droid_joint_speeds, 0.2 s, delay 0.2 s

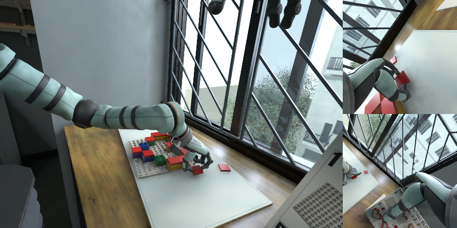R joints 128 79 -79 118 -119 102 -143, 470 -171 403, 0 0 -100, 100 0 0, 81, tips 13 -10 103, 18 89 104, 3 90 105. L joints 56 20 -42 85 46 -90 69, 591 31 20, 0 1 -100, -98 20 0, 17, tips 14 -19 90, 14 -59 91, 5 -37 54. Torso joints 188. Camera 296 -316 356, 47 82 -33, 88 -48 5

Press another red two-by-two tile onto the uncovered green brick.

[0.00, 0.00, 0.00, 0.00, 0.00, 0.00, 0.00, 0.00, 0.000, 0.000, 0.000, 0.000, 0.000, 0.000, 0.000, 0.000, 0.000, -0.33, 0.29, 0.20, 0.77, 0.24, -0.54, 0.29, 0.98, 0.000, 0.000, 0.000, 0.000, 0.000, 0.000, 0.000, 0.000, 0.000, 0.000]
